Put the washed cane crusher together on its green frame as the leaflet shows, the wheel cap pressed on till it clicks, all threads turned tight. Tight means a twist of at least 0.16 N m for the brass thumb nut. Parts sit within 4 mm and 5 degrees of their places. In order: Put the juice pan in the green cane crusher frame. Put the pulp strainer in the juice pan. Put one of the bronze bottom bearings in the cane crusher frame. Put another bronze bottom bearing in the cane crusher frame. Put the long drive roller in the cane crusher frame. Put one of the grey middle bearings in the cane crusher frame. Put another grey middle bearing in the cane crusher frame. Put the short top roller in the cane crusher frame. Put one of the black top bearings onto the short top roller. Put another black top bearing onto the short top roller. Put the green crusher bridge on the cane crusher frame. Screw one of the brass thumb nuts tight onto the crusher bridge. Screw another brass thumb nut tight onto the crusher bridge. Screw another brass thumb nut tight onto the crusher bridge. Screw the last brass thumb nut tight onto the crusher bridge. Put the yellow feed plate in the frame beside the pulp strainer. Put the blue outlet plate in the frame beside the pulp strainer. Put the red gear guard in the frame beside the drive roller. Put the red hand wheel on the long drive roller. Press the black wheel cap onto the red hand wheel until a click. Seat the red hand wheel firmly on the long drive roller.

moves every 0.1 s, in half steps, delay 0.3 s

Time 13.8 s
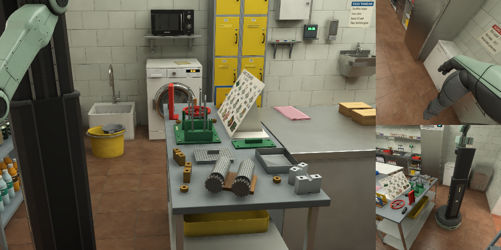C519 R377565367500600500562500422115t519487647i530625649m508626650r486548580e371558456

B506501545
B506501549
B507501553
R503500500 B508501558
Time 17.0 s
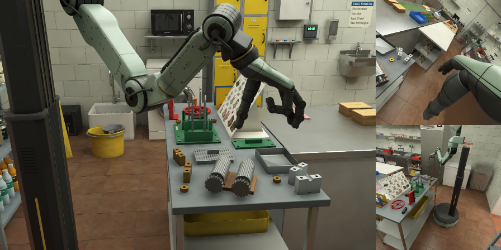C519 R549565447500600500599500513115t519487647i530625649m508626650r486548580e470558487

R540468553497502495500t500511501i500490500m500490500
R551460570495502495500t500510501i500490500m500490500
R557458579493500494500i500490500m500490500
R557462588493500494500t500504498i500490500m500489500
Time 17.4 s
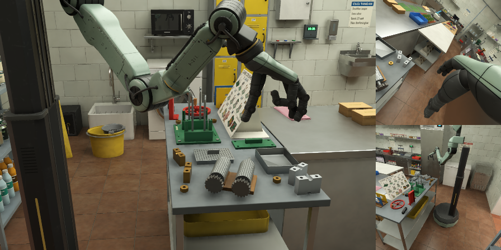C519 R554561454501600498599499513104t519493648i530614650m508618650r486548580e472558490

R554472593493502492500t500503498i500490500m500489500
R547484598493502492500t500506499i500490500m500489500
R542496603493502492500t500508500i500489500m500490500
R536512603494502491500t500510500i500489500m500490500
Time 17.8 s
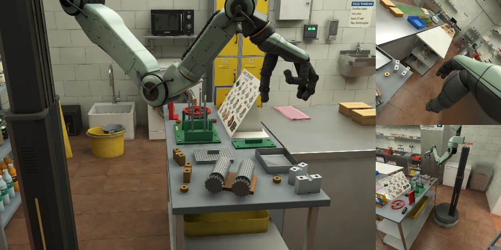C519 R567552474506600493599495512078t520504649i530600650m508603650r486548580e482557501

R527526604494500491500t500511500i500489500m500489500
R518540602492500490500t500511500i500489500m500489500
R512550599492502488500t500511500i500494500m500489500
R505560595494502489500t500511500i500496500m500495500
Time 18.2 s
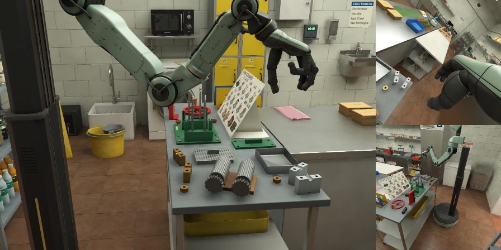C519 R576554496512598487599489511053t520515649i530586650m508589650r486548580e483562516

R502564590494502489500t500511500m500496500
R497570585494502489500t500500499i500498500m500499500
R493576582496502489500t500507498i500495498m500494498r500500498
R490580580496500489500t500501500i501500500m500499500r500500499
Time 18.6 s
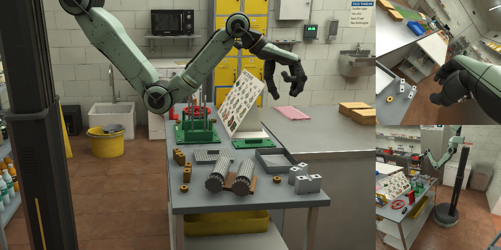C519 R578567517520596482598481510031t520528649i530578650m508580650r486548580e474574531

R488582575496500489500t500503501
R487586571496502489500t500502501i500502501r500500501
R486588569496502489500t500504499i499498499m500498499
R484590566496502489500t500502500i499500500m500501500
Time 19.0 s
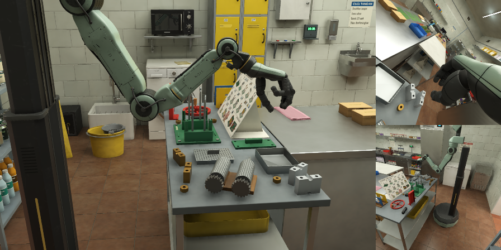C519 R576581532527594479596475510026t520532648i531576650m508576649r487548579e463581539

R485592562498502489500i500501500m500501500
R484596556498500489500
R485596550498500491500
R488588538499500494500
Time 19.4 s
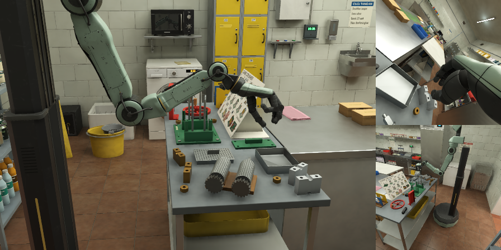C519 R574601547533591475594468509023t520534648i530577650m508577649r486548580e448588545

R492576527501500494500
R496562518501500496500
R498548510
R497532504
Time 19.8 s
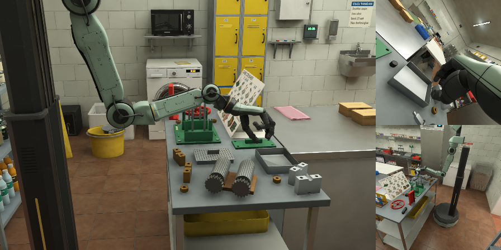C519 R571622557539588474592462509025t520534649i531578650m508578650r486548580e437591547

R498520502
hold
R500502500
hold
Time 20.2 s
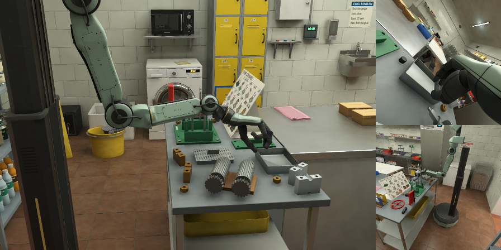C519 R571630559540588474592461509025t520534649i531578650m508578650r486548580e436591547

hold
R507516508t500502500i500499500m500499500
R512534513498500498500t500505500i500495500m500495500
R510546510
R505544505t500505500i500495500m500495500
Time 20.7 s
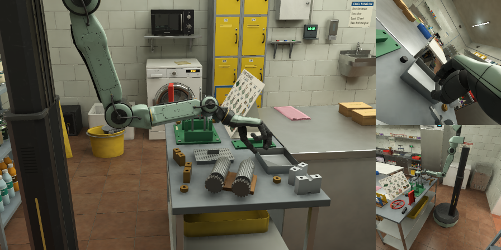C519 R571631559540588474592461509025t520534649i531578650m508578650r486548580e436591547

R502532502t500504500i500495500m500495500
R498518502t499504500i500495500m500495500
R498508500t499504500i500495500m500495500
Rt500504500i500495500m500495500
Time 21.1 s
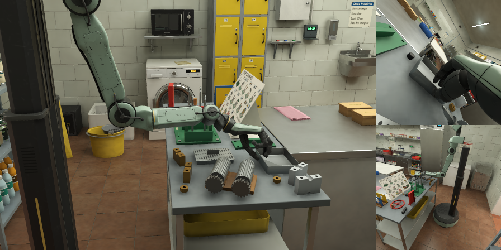C519 R573640561540588474591461509013t520540649i531572650m508572650r486548580e439590548

Rt500505500i500495500m500500499
R500500500t500505500i500495500m500502500
Rt501506498i499497499m500496498r500500499
Rt502519492i498491495m499488495r500500497
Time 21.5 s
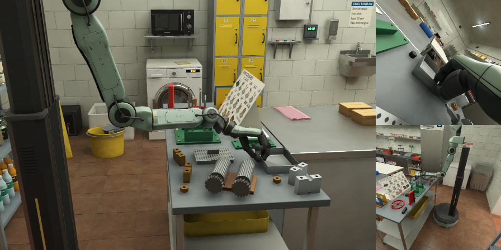C519 R573642561541588474591461509002t519545649i531565650m508567650r486548580e439590548

Rt504530485i496485492m499483492r500500496
Rt505532484i496484492m499484492r500500496
Rt505531485m498484492r500500496
Rr500500497
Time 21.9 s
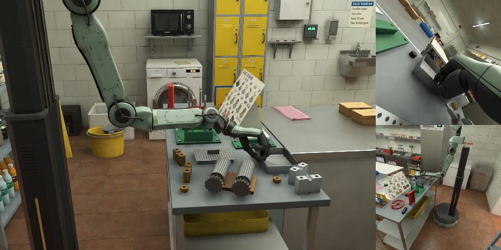C519 R573642561540588474591461509000t519548648i530563649m508566649r487548577e439590548

Rt505530486r500501497
Rm501484492r500501497
hold
R500496500r500501497
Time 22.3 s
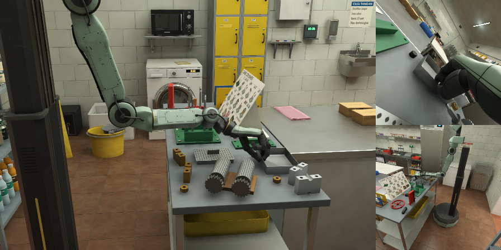C519 R573642561540588474592461509000t518548647i529564649m505566649r487548573e439590548

hold
hold
Rr500502498
hold
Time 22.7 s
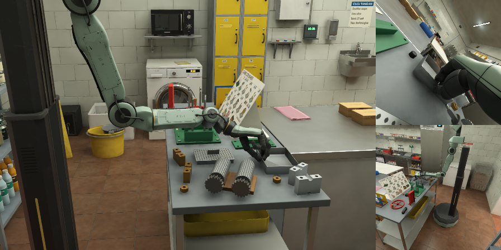C519 R573642561540588474592461509000t518548647i529564649m507566649r486550569e439590548

R500490500
R500474500
R500456502500496500500
R499442504500486498500
R502436509498476498500
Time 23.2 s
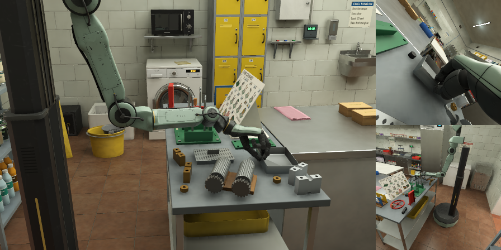C519 R573639561540588474592461509000t518548647i529564649m507566650r486552567e439590548

R507440518498468498500
R512446529498464498500
R517454534498462498500
R519458528500464498500
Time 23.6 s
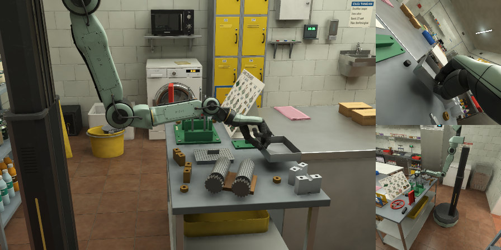C519 R573627564545587480589460525000t518548647i529564649m507566650r486552567e438591546

R515458507500466500500
R509458488500466500500
R503470468502464500500
R495488454502464500500
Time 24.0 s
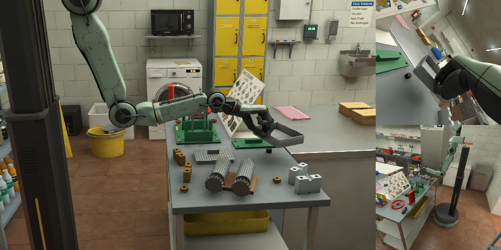C519 R577617569549587491579461548000t518548647i529564649m507566650r486552567e442589545

R494512452502464500500
R493534458504464501500
R493552464504462501500
R494558470504462501500t504530486i498484493m500483491
